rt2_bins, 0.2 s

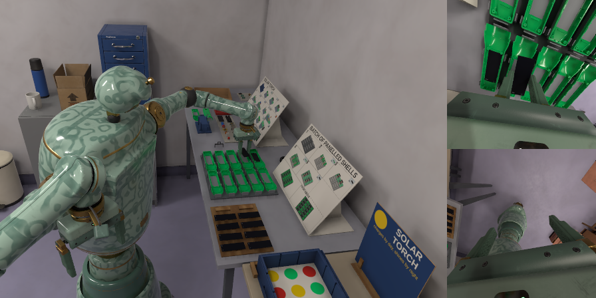R 238 -363 317, 1 1 -100, -43 -90 -1, 110. L 403 575 82, 0 -1 -100, -85 -52 0, 31. Base. Camera 601 -789 895, -19 84 -51, 97 25 6

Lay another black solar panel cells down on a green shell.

0 128 128 128 128 128 128 0 129 141 123 128 128 115 197 128 128 128
